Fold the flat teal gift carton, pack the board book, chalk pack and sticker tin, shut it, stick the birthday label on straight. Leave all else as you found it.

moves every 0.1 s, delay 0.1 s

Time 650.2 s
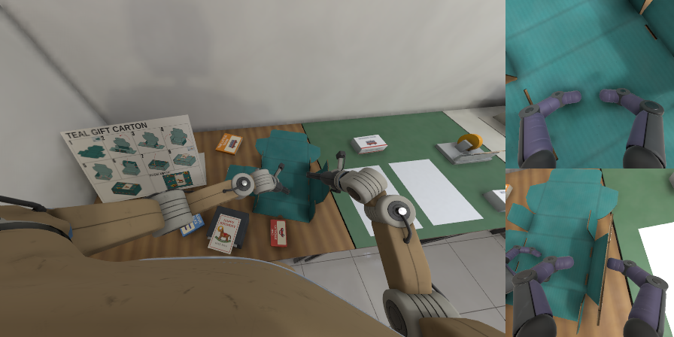C555 R560634336495579561599511495045t500469630i500531631e578605237 L526664342536583544579498439025t500522626i500481626e448598284 E514555

R463497507497502499500
R486490502498501499500
R511482497 L497503498
R520481495i500498500 L495482500t500506504i500492505
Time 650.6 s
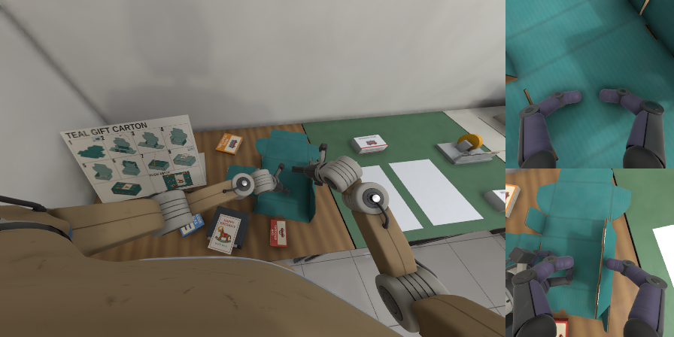C555 R550630338497581558599509492044t500469630i500529630e576602245 L526664342536583544579498439025t500522626i500481626e448598284 E514555

R517483496 L491459501t500507504i500491504
R507489497500498499500 L484448504500499498500t500506501i500493501
R497497499500495498500t500501500 L472455506499496497500t500504501e482506494
R485507504499491497500i500501501 L457469510497492495500e479509488
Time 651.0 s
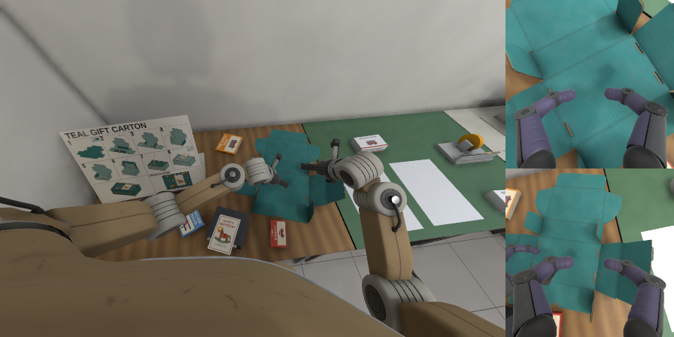C555 R555625336496581558599509494042t500469630i500528630e569604242 L520648343536583543580497440042t500530630i500471631e442599282 E514555

R475516508499487496500t500502500i500500501 L445481513496489494500t500501500i500499500
R471520509500485496500 L438487514496488493500t500500501i500504499
R472522507500485496500t500501500 L437491513497488493500t500499499i500501500
R478529505500489497500 L440503510498491495500i500504499e489506481
